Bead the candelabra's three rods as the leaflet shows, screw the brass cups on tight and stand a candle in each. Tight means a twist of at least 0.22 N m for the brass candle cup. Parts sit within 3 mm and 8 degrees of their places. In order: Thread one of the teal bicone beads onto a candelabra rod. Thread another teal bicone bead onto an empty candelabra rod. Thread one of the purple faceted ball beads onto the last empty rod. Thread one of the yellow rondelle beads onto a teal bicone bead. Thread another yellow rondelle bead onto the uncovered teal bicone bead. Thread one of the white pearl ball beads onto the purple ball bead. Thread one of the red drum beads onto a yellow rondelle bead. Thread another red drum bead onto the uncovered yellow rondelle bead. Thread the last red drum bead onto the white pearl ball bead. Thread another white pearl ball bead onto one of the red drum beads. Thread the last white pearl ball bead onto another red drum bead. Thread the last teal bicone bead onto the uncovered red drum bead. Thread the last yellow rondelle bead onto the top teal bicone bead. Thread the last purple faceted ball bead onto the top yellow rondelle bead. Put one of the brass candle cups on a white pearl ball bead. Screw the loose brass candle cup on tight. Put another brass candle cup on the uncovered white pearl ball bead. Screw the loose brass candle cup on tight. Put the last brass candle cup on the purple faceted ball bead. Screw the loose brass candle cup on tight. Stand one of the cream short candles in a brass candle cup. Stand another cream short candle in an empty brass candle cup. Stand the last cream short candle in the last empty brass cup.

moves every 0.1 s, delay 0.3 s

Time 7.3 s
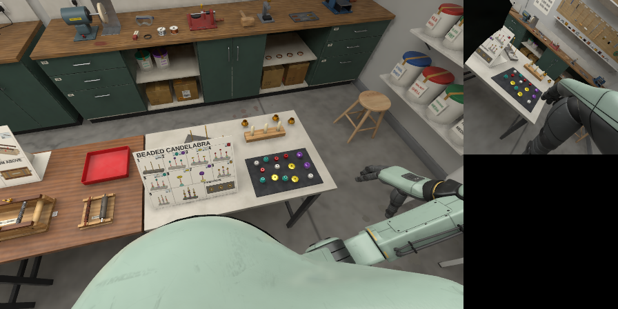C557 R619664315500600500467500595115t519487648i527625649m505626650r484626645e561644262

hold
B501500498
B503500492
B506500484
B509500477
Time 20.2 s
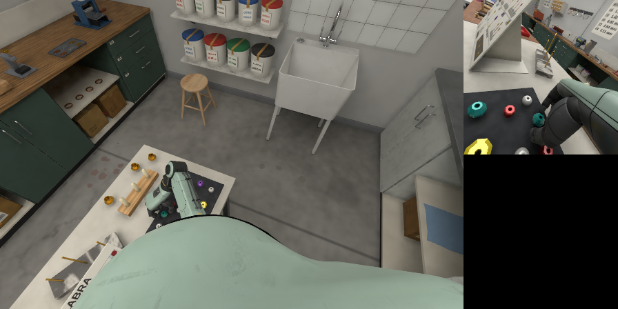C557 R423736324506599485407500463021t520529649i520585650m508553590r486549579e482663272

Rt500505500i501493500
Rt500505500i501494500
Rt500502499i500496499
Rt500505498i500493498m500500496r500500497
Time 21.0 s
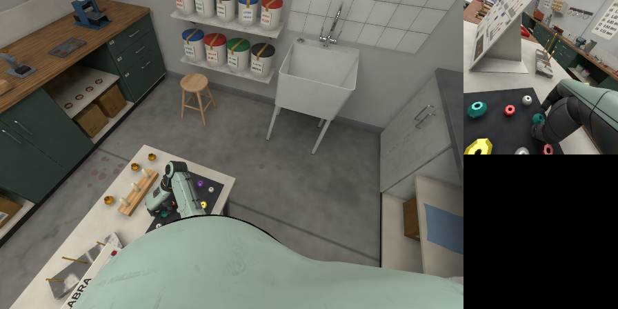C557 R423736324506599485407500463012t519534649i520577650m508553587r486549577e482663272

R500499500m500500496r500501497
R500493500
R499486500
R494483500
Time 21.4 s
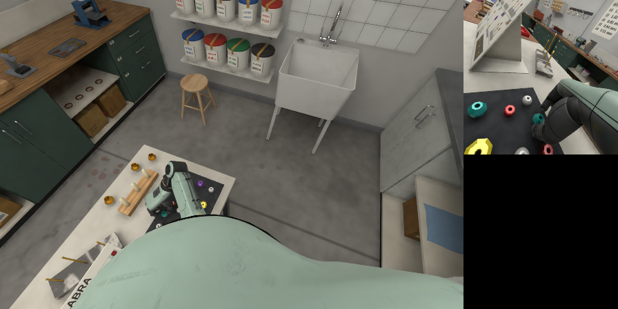C557 R423736324506599485407500463011t519534649i521577650m508553582r486549574e482663272

R488483498500499501500
R477482496500498502500
R467481494499498501500
R459480492499497501500
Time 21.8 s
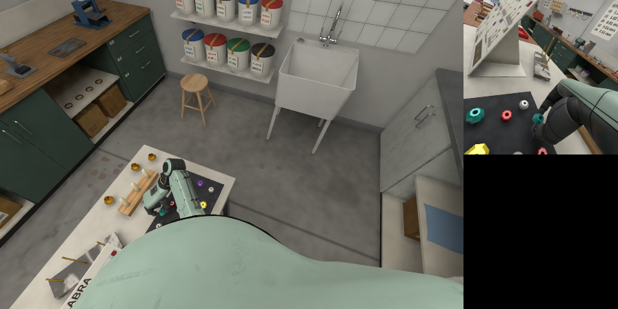C557 R421730324506599485407500463011t519534649i521577650m508553581r486550572e482663272

R455481489499497502500
R454482485499497502500
R454483482499496502500
R454484480499496502500
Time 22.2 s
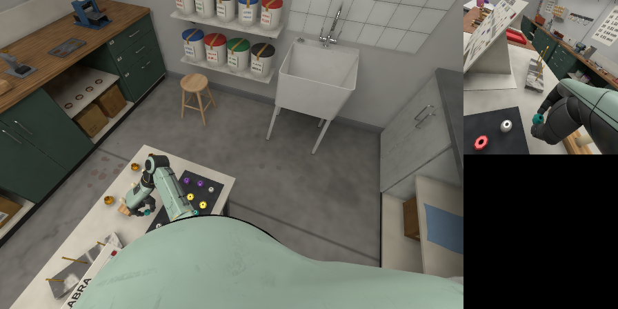C557 R403721319504599485409498458011t519534649i521577650m508553581r486550572e474661274

R454485478499497502500
R455486476500497502500
R457487474500496501500
R458488471500496501500
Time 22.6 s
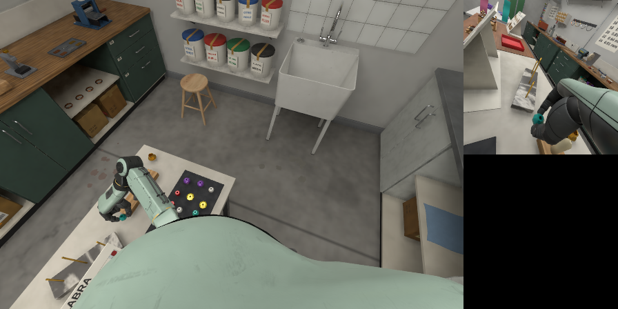C557 R382714311504599484412495453011t520534649i521577650m508553581r486550572e463657276

R459489469500496501500
R461490467500495501500
R462491465500495500500
R464491463500495500500
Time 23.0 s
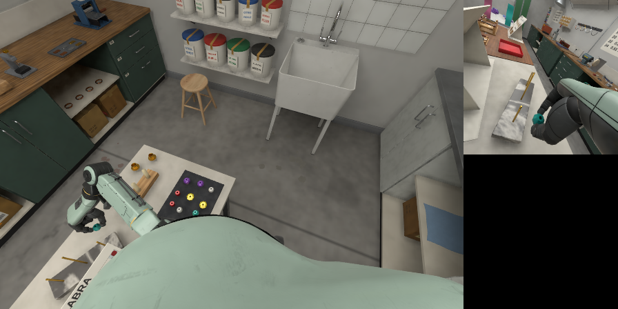C557 R365709300504599484415495448011t520534649i521577650m508553581r486550572e455654275

R467492462500495500500
R472494464501495499500
R477496467501495499500
R483498472501495499500
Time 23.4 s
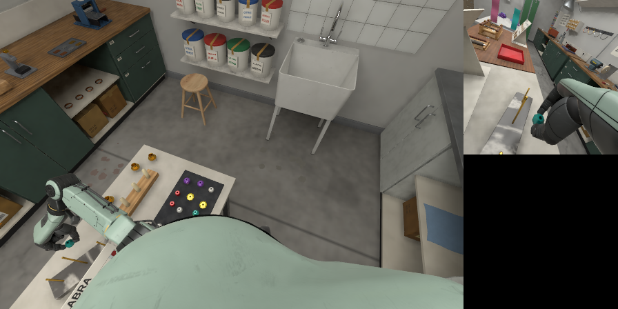C557 R349705284506599485419496441011t519534649i521577650m508553581r486550572e443648272

R488499478501496499500
R493500485501497500500
R496502491
R499501496
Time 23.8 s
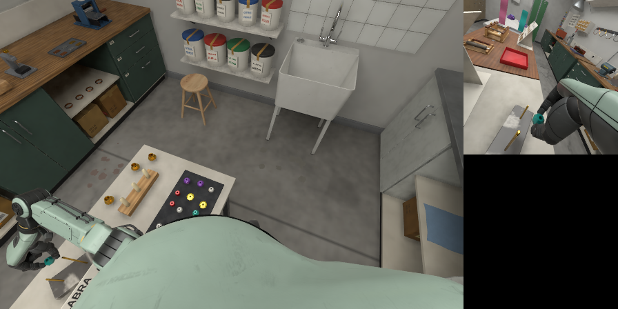C557 R340704270510599487424499435011t520534649i521577650m508553581r486550572e434643268

R500500499500500500500
hold
hold
hold
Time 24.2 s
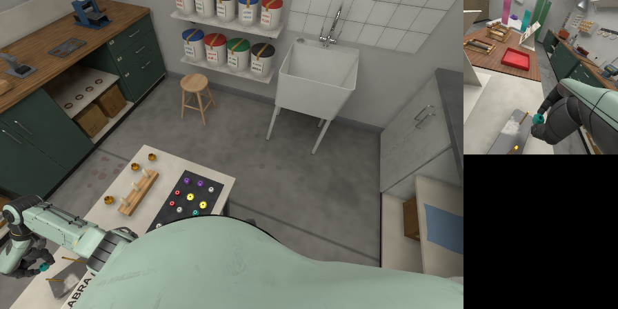C557 R338704266510599488425500434011t519534649i521577650m508553581r486550572e431641266

R500499499500502500500
R500499498500503500500
R500500497500504500500
R499500497500505500500
R499499498500504500500
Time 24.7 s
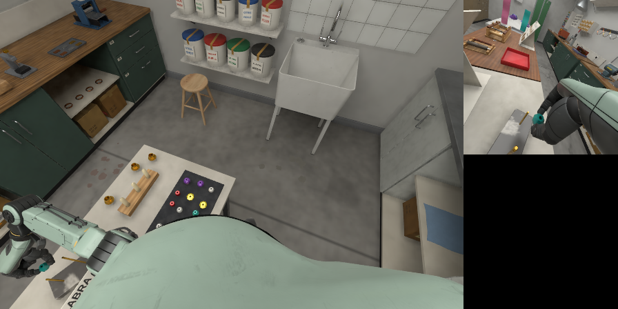C557 R338704266510599488424500435011t519534649i521577650m508553581r486550572e432642266

R500499499500502500500
hold
hold
hold
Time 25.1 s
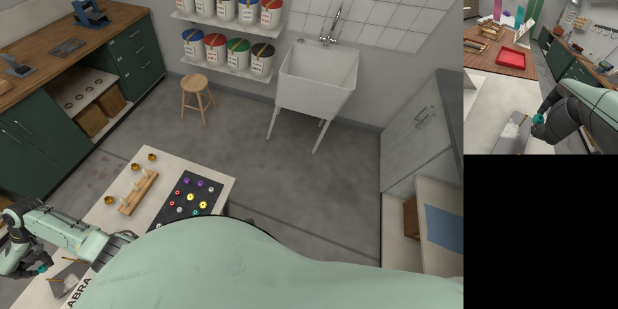C557 R337704265510599488420500439011t519534649i521577650m508553581r486550572e433644265

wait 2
R501500493
R501501486
R502505483
R502507485
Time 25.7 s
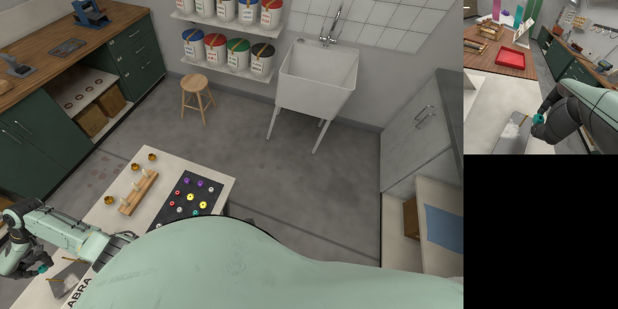C557 R338704265510599488420500440011t519534649i521577650m508553581r486550572e434644264

R501509491
R500508497
R500507500
R500507501
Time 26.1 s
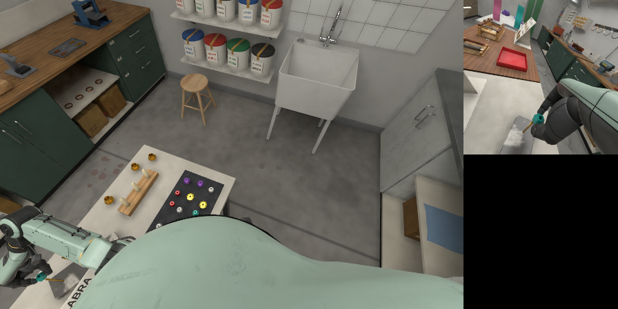C557 R338706259510599488420500440011t519534649i521577650m508553581r486550572e435646261

R500507500
R500508500
R501515500
R501521500
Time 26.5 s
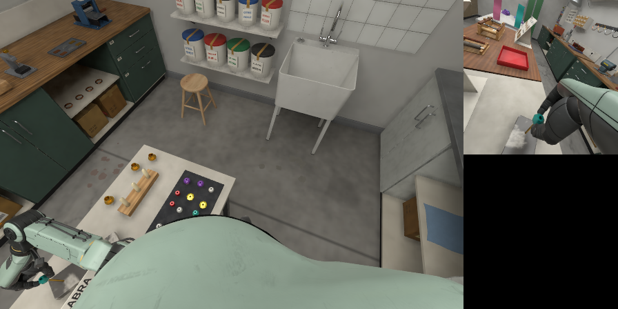C557 R338710258510599487420500440011t520534649i521577650m508553581r486550572e435646260

R500527500
R500529500
R500527500
R500522501500501501500
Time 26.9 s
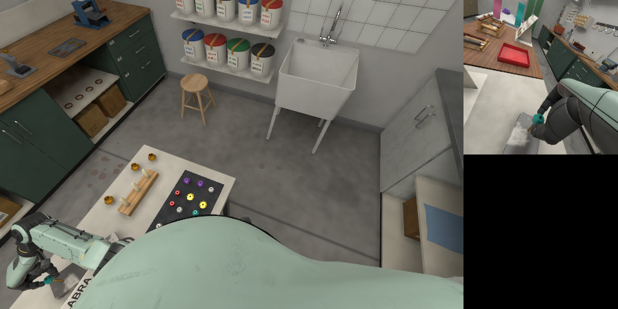C557 R338718258510599487420500440011t520534649i521577650m508553581r486550572e433645261

R500515501
R501509500t501506499i501496499r500500499
R500504500t500502500i500498500
Rt500499500i499500500r500500501
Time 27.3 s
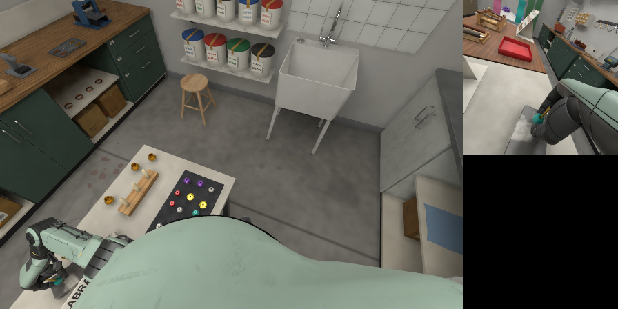C557 R338729258510599487420500440011t520535649i521577650m508553581r486550572e430641263

Ri499500500r500500501
Rt500499500i500501500
Rt500499500
Rt500497500i500503500
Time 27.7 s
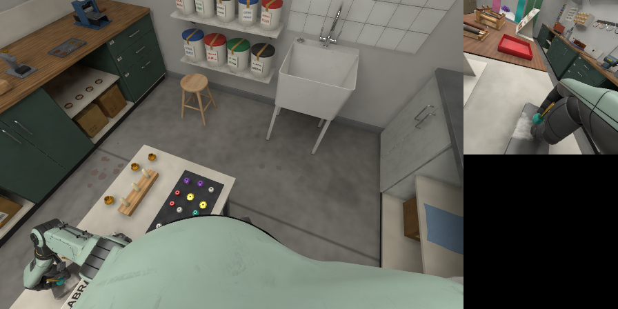C557 R338731258509599487420500440013t520534649i520578651m508553581r486550571e429640263

Rt500495499i499504499m500500502r500499502
Rm500501504r500499505
Rt500498500m500501504r500499505
Rm499501504r500500504
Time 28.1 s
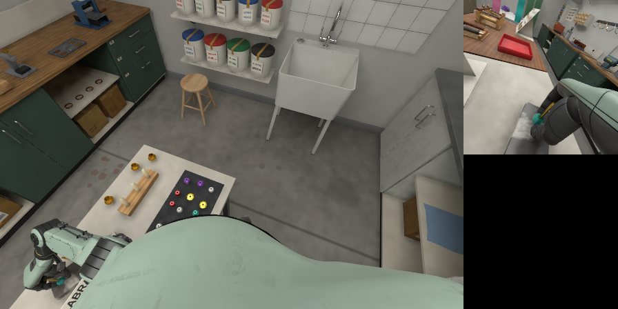C557 R338731258509599487420500440015t519532649i520580651m508553581r486550572e429641263

Rt500501500r500500503
Rm500500503
hold
Ri500499500m500500502
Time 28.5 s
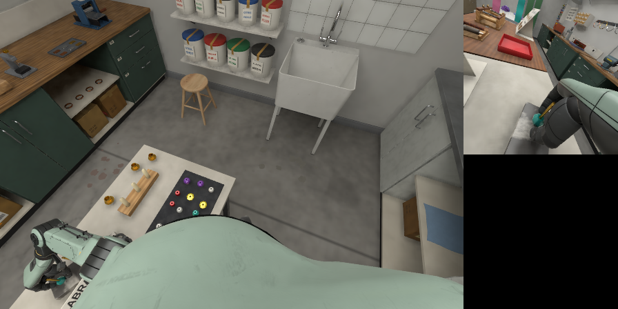C557 R338731258509599487420500440021t519528649i520584650m508554585r487548578e429641263

R500498500m500499502
R500492500
R501485500
R501476500
R500467500t500497500i500502500
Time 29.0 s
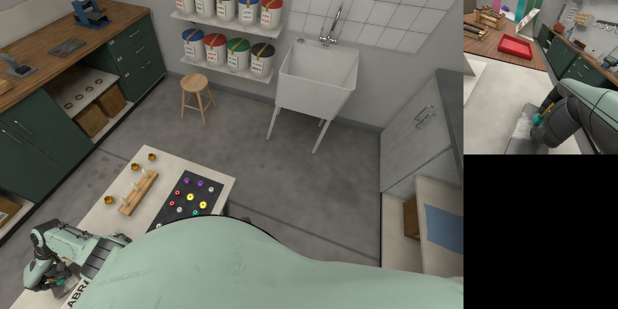C557 R338730258509599487420500440020t519529649i520584650m508553588r486549580e430641263

R500459500i500503500
R501454500
R506454503
R512455507500501499500
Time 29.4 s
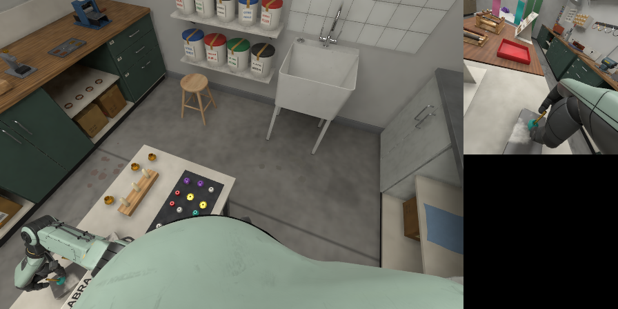C557 R338720258509599487420499440020t519529649i520584650m508552589r486549580e434645261

R522460512499503499500
R530465517499504499500
R537472521499505499500
R541478523499505499500
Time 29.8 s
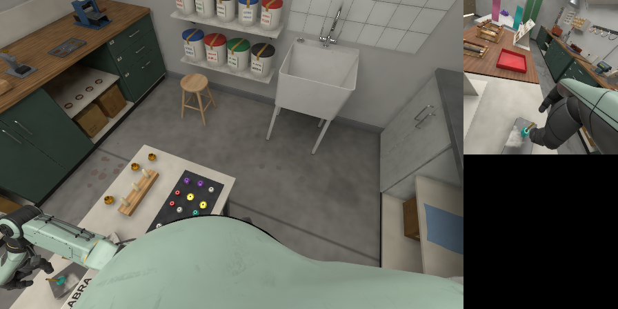C557 R341699259508599488419500441024t519526649i520586650m508552589r486549580e439649260

R544484524499505499500
R545489525499506499500
R545493525498506499500
R546497525499506499500
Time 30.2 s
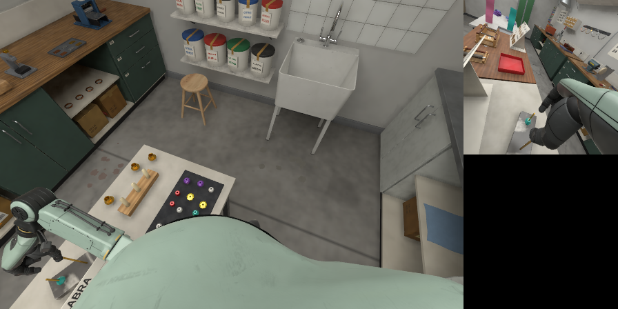C557 R356686268507599487415499448024t519526649i520586650m508552589r486549580e451656262

R546500526499507498500
R546502526499507498500
R546505526499508499500
R546508525499508499500
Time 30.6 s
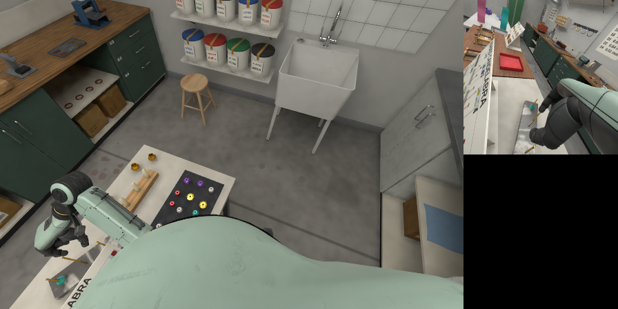C557 R376682279504599485410497456024t519526649i520586650m508552589r486549580e465662262

R546510525499508499500
R545512525499509499500
R544514525499509499500
R544516525499509499500
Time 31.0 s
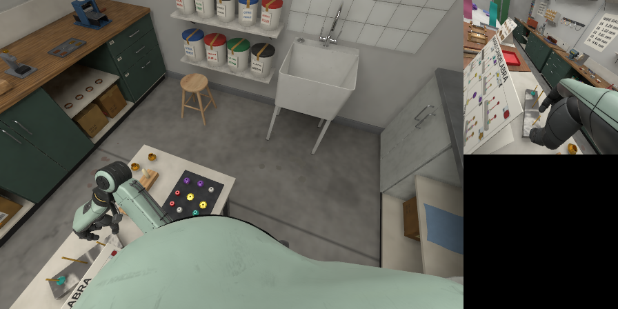C557 R397684290503598483405497468024t519526649i520586650m508552589r486549580e478666260

R544518525500509499500
R543519524500510499500
R543521524499510499500
R542523524499510499500
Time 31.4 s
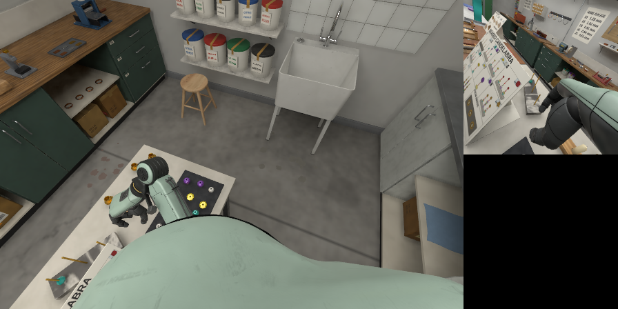C557 R417690301500598480402496482024t519526649i520586650m508552589r486549580e488668255

R541526523499510498500
R540527522499510498500
R539529522499510498500
R537530521499510498500
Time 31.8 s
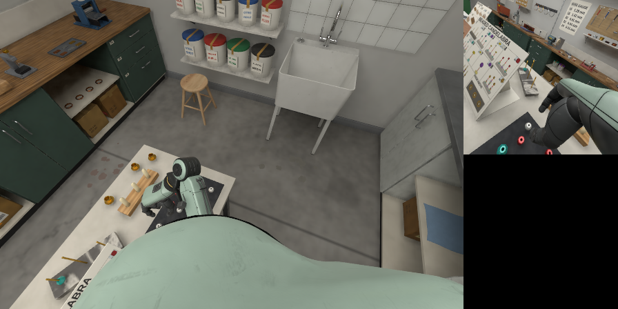C557 R435698311496598479400496497024t519526649i520586650m508552589r486549580e493669251

R532529518498509498500
R526528515498507498500
R520524511499506498500
R514520508500505498500
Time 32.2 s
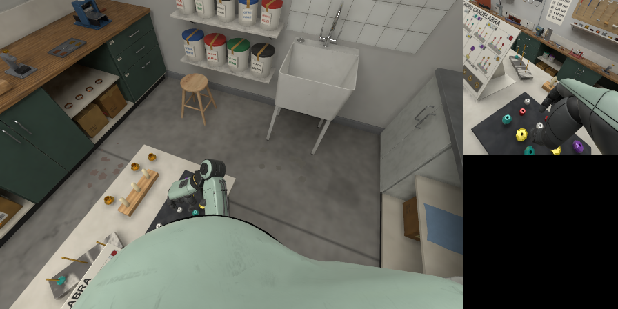C557 R452711321494597477401497513024t519526649i520586650m508552589r486549580e496669250

R508514505500502499500
R504509503
R502505501
hold
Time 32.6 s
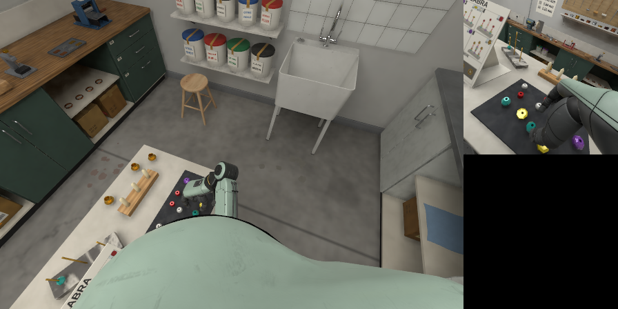C557 R462721326494597475403499522024t519526649i520586650m508552589r486549580e497669252

hold
hold
hold
R496504498
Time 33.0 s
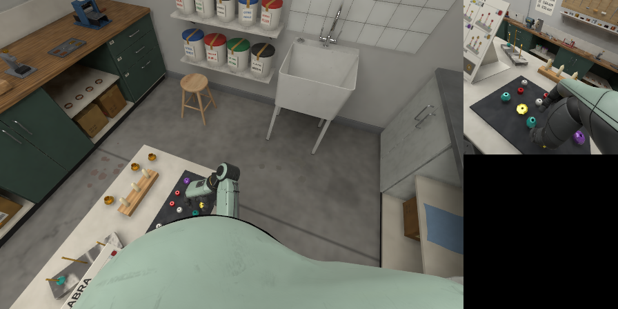C557 R463724326494597475403500523024t519526649i520586650m508552589r486549580e497669253

R492509497
R492516496
R494520497
R497520499
R499517500
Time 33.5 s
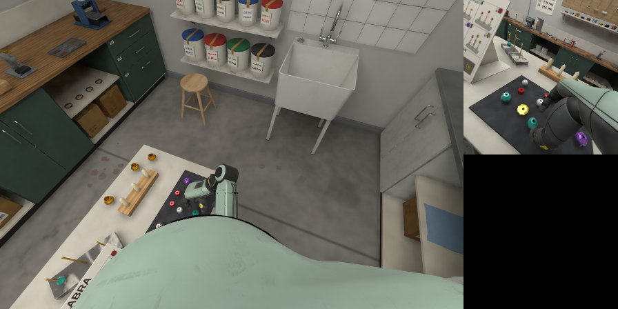C557 R461726326494597475403500523024t519526649i520586650m508552589r486549580e496669252

R500512500
R500508500
hold
hold
